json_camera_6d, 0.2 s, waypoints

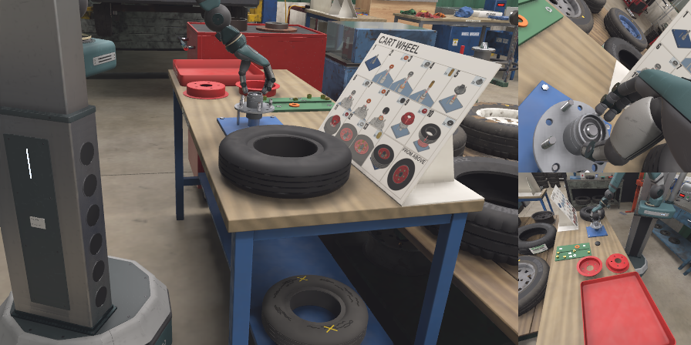R -11 -253 1461, -3 92 40, 99 -2 11, 41, tips 15 18 125, 24 74 126, 7 74 125. Base. Camera 1261, 5 -92 -39
{"arm": {"position": [-0.011, -0.253, 1.461], "rotation": [-0.104, -0.400, 0.911, 0.994, -0.016, 0.107], "gripper": 0.041, "thumb": [0.015, 0.018, 0.125], "index": [0.024, 0.074, 0.126], "middle": [0.007, 0.074, 0.125]}, "base": [0.000, 0.000, 0.000]}

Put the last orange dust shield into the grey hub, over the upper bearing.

{"arm": {"position": [-0.011, -0.253, 1.461], "rotation": [-0.104, -0.400, 0.911, 0.994, -0.016, 0.106], "gripper": 0.047, "thumb": [0.015, 0.016, 0.125], "index": [0.024, 0.077, 0.126], "middle": [0.007, 0.078, 0.125]}, "base": [0.000, 0.000, 0.001]}
